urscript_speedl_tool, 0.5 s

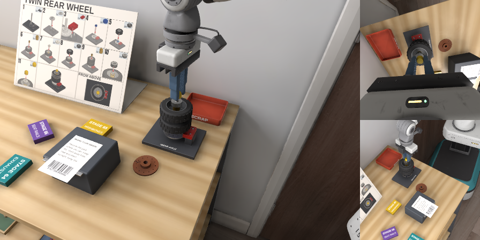R 10 333 512, 0 100 0, -51 0 -86, 19. Camera 492, 3 63 77, 100 -4 0

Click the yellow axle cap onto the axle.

speedl(in_tool([-0.002, -0.002, 0.002, -0.01, 0.00, -0.02]), a=5)
rq_move(254)
